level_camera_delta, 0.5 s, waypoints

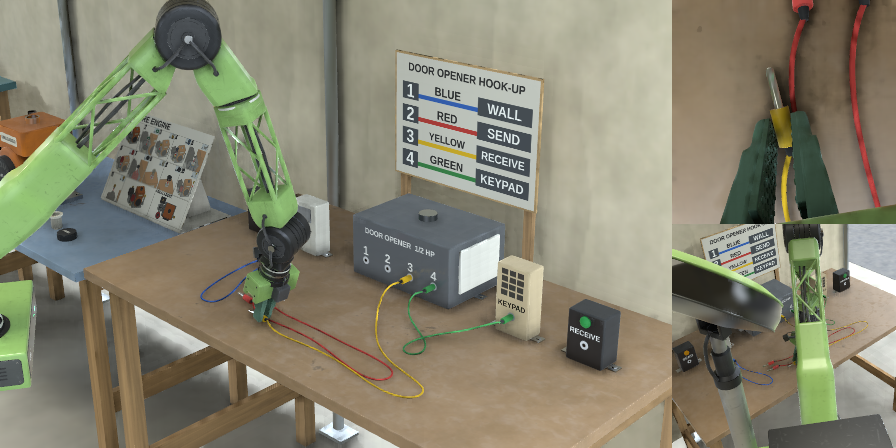R -186 1077 2101, -25 93 28, 74 0 67, 13. Base. Camera 1880, -1 38 93, 100 2 0

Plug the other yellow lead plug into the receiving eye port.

R500501499500500500487 B500500500
